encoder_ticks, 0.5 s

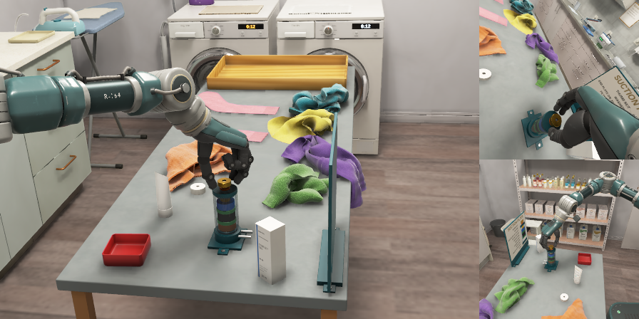R joints 112 44 -115 97 89 -45 25, 610 -99 132, 0 -1 -100, 86 52 -1, 32, tips 15 23 125, 24 70 125, 7 71 126, -10 40 66, -21 39 59. Torso joints 500. Base. Camera 654 -1123 629, -1 91 -41, 100 -1 -5
3322,2543,739,3153,3066,1540,2331,32,15,23,125,24,70,125,7,71,126,-10,40,66,-21,39,59,500,0,0,2048

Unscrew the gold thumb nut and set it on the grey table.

3338,2416,731,3184,2834,1208,3108,32,15,23,125,23,70,126,7,71,126,-10,40,66,-21,39,59,500,0,0,2048
